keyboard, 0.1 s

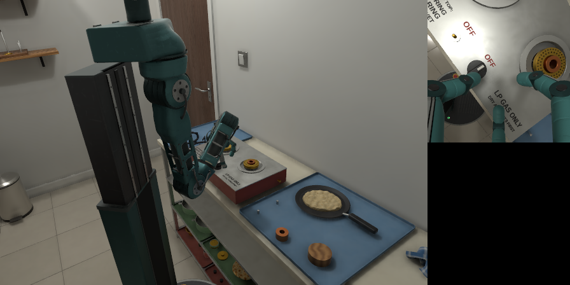R 1 637 1080, 17 94 30, 87 0 -50, 59, tips 0 -38 153, 33 19 152, -32 19 152. Base. Camera 789, -3 46 89, 100 7 0

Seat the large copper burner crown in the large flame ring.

> d9 s10 i3 q4 l6
